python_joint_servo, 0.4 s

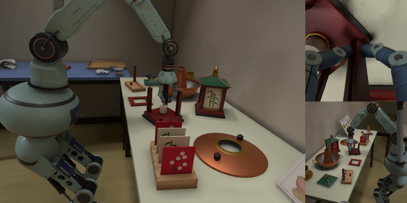R joints -1 30 102 -1 37 -44, 480 8 74, 1 -1 -100, 70 71 0, 16, tips 0 -15 146, 14 8 146, -14 9 146. Torso joints 247. Base. Camera 336 -851 411, 9 92 -37, 100 -7 5
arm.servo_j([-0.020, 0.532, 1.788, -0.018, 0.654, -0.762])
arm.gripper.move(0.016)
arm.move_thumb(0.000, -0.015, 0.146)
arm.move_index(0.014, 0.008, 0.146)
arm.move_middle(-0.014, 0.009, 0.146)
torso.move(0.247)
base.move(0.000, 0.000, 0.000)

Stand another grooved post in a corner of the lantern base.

arm.servo_j([-0.018, 0.582, 1.782, -0.019, 0.611, -0.763])
arm.gripper.move(0.001)
arm.move_thumb(0.000, -0.010, 0.144)
arm.move_index(0.007, 0.004, 0.142)
arm.move_middle(-0.008, 0.005, 0.143)
